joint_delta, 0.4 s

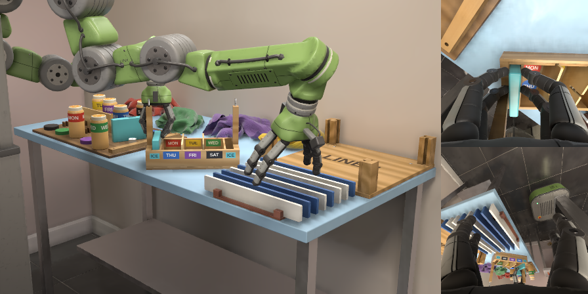R joints 70 16 72 10 131 151 -110, 289 -607 156, 11 33 -94, -95 31 0, 126, tips 18 -74 147, 18 74 147, -18 74 147, -18 -74 147. L joints -19 -12 69 48 134 136 -74, 474 41 85, -6 -6 -100, 73 -68 0, 19, tips 18 18 146, 18 -17 146, -18 -17 146, -18 18 147. Torso joints 751. Base. Camera -622 -1323 532, 68 68 -27, 70 -71 0

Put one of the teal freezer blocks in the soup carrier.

Rm500500500 L500500499500500499500508t500503500i500495500m500495500r500503500 B500500500
